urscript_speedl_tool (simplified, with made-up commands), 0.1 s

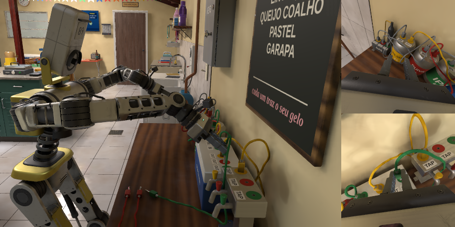R 174 334 760, 76 61 -22, -29 2 -96, 17. L 3 299 1355, 81 48 34, 39 -1 -92, 32. Base. Camera 553, 1 28 96, 100 -2 0

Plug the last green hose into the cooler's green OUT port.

right: speedl(in_tool([0.005, 0.005, 0.020, 0.00, 0.12, -0.10]), a=5)
right: rq_move(255)
left: speedl(in_tool([0.000, 0.000, 0.000, 0.00, 0.00, 0.00]), a=5)
left: rq_move(182)
set_base([0.000, 0.000, 0.00])
